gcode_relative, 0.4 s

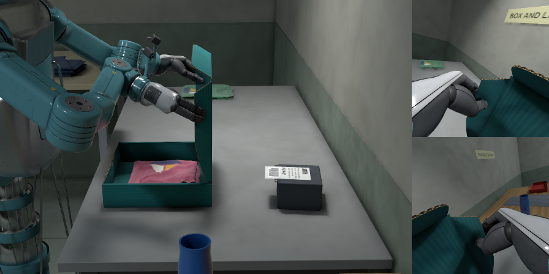R 534 -169 256, 82 27 -50, 32 -95 1, 0, tips 16 45 121, 21 55 124, 5 59 124. L 540 143 254, 81 -30 -50, -34 -94 0, 0, tips 16 -43 122, 22 -53 125, 6 -56 124. Base. Camera 533 -1470 681, 1 94 -35, 100 -2 -1

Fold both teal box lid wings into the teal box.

T1 G91 G1 X-3.5 Y9.9 Z0.6 A0.0 B-0.3 C-3.4 S0.0
T2 G91 G1 X-3.5 Y-7.4 Z0.0 A-0.1 B0.0 C4.0 S0.0
T2 M100 (index) -0.1 0.8 -0.9
